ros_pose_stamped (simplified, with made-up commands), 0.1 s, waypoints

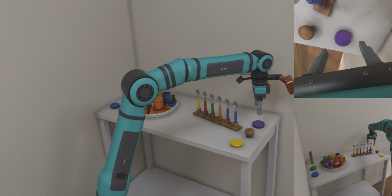R 291 -728 953, 0 0 -100, 97 -26 0, 73. Base. Camera -1040 -204 1690, 91 -2 -42, -7 -99 -11
pose: {position: {x: 0.2905, y: -0.7279, z: 0.9532}, orientation: {x: -0.794, y: -0.607, z: -0.001, w: 0.001}}
gripper: {position: 0.0729}
base: {forward: 0.0000, left: 0.0000, turn_left: 0.000}

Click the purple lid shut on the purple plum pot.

pose: {position: {x: 0.2891, y: -0.7312, z: 0.9125}, orientation: {x: -0.798, y: -0.602, z: -0.001, w: 0.002}}
base: {forward: 0.0000, left: -0.0001, turn_left: 0.000}
